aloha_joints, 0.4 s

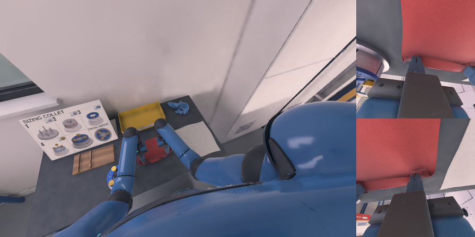R joints -17 13 80 7 -113 19, 424 -87 25, -35 1 -94, -1 -100 -1, 2. L joints -18 15 79 7 -113 19, 429 76 27, -34 0 -94, 0 -100 1, 2. Torso joints 782. Base. Camera 97 -28 848, 54 -22 -81, -38 -92 0
[-0.315, 0.259, 1.373, 0.120, -1.964, 0.339, 0.02, -0.291, 0.235, 1.399, 0.121, -1.968, 0.328, 0.02, 0.782, 0.000, 0.000, 0.000]

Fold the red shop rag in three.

[-0.315, 0.259, 1.372, 0.120, -1.963, 0.339, 0.36, -0.291, 0.235, 1.398, 0.121, -1.967, 0.328, 0.36, 0.782, 0.000, 0.000, 0.000]
